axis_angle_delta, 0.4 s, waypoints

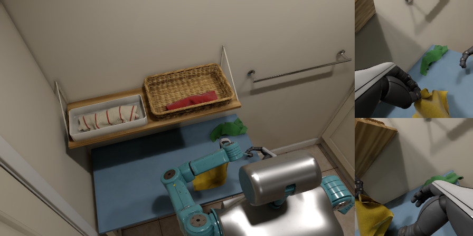R 429 -186 96, 1 99 -17, 100 -1 2, 59, tips 15 10 125, 21 84 125, 4 84 125. L 439 -26 209, 0 1 -100, -99 11 1, 0, tips 17 -47 122, 21 -56 126, 5 -50 123. Base. Camera -164 346 1386, 60 -14 -79, -27 -96 -3

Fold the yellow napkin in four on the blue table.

right position: 1.1 -0.9 1.3; rotation: 0.05 0.07 1.00 5.2; gripper: 6.1; thumb: 0.0 0.0 0.0; index: 0.0 0.0 0.0; middle: 0.0 0.0 0.0
left position: -0.1 -1.1 1.8; rotation: -0.05 0.00 -1.00 10.8; thumb: 0.3 -2.8 -1.7; index: -0.2 2.6 -1.3; middle: -0.1 0.7 -0.4
base: 0.0 0.0 0.0
